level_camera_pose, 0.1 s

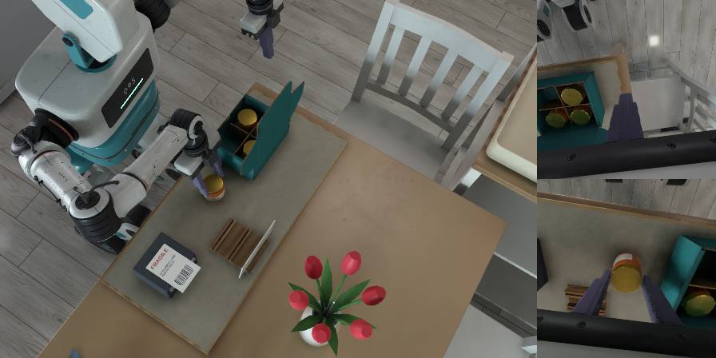R -109 1346 606, 17 98 -12, 54 0 84, 57. L 40 1240 954, 14 98 -10, 54 0 84, 0. Base. Camera 1428, 3 91 42, 100 -3 0
R473836402517598488554500584057 L510810489514598490554500584000 B500500500

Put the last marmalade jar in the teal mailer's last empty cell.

R473836402517598488554500584042
